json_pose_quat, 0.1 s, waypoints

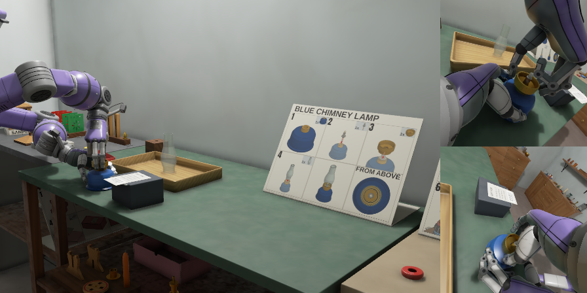R 551 -107 84, 0 0 -100, -20 -98 0, 59, tips 15 10 124, 24 83 125, 6 84 126, -10 40 66. L 543 -96 32, 27 -79 -54, -95 -33 1, 79, tips 15 -1 125, 24 -95 126, 6 -96 125, -10 -43 56. Base. Camera 484 -1656 482, 28 93 -22, 96 -29 0
{"right": {"position": [0.551, -0.107, 0.084], "rotation": [0.000, -0.995, 0.100, 0.000], "gripper": 0.059, "thumb": [0.015, 0.010, 0.124], "index": [0.024, 0.083, 0.125], "middle": [0.006, 0.084, 0.126], "ring": [-0.010, 0.040, 0.066]}, "left": {"position": [0.543, -0.096, 0.032], "rotation": [0.279, 0.716, -0.509, 0.387], "gripper": 0.079, "thumb": [0.015, -0.001, 0.125], "index": [0.024, -0.095, 0.126], "middle": [0.006, -0.096, 0.125], "ring": [-0.010, -0.043, 0.056]}, "base": [0.000, 0.000, 0.000]}

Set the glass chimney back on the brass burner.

{"right": {"position": [0.550, -0.108, 0.084], "rotation": [0.000, -0.992, -0.126, 0.000], "middle": [0.007, 0.084, 0.126], "ring": [-0.010, 0.041, 0.064]}, "left": {"position": [0.543, -0.097, 0.032], "rotation": [0.274, 0.718, -0.510, 0.386], "gripper": 0.065, "thumb": [0.018, -0.038, 0.121], "index": [0.023, -0.077, 0.127], "middle": [0.006, -0.077, 0.123]}, "base": [0.000, -0.001, 0.000]}
